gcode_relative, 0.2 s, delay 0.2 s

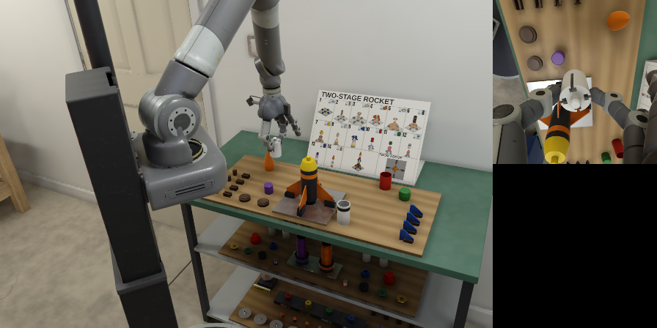R 439 302 204, 1 1 -100, 84 54 1, 35, tips 0 -30 175, 30 101 174, 0 28 178, -30 102 174. Base. Camera -65 -970 912, 26 83 -50, 94 -34 -9

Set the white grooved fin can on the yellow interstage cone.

G91 G1 X16.0 Y-42.1 Z26.9 A0.0 B0.1 C-2.1 S20.0
